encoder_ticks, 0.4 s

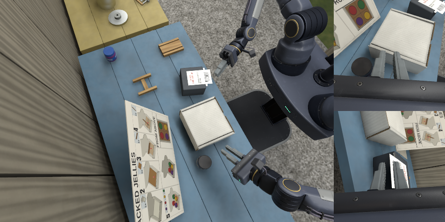R joints 96 64 53 140 -54 -23 53, 391 -223 87, 83 46 -30, 40 -14 91, 14. L joints 49 60 65 93 -28 40 116, 554 111 157, 24 -78 -58, -95 -30 0, 14. Torso joints 517. Base. Camera 786 106 861, -12 -31 -94, -92 40 -1
3137,2772,2651,3645,1433,1791,2649,14,2603,2730,2787,3109,1732,2504,3373,14,517,0,0,2048

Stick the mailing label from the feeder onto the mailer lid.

3116,2773,2665,3617,1447,1804,2662,28,2602,2731,2787,3109,1732,2504,3373,14,517,0,0,2048
